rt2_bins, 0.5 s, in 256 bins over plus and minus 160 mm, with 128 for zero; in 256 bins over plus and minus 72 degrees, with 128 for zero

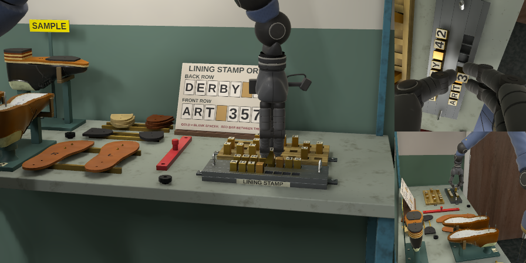R 343 -841 887, 5 -1 -100, -100 -1 -5, 10, tips 0 -16 176, 15 13 177, -15 19 178. Base. Camera -1084 -783 1294, 96 7 -25, 7 -100 -1

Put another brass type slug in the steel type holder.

0 128 129 114 128 128 128 255 128 128 128 128 128 128 128 128 128 128 128 128
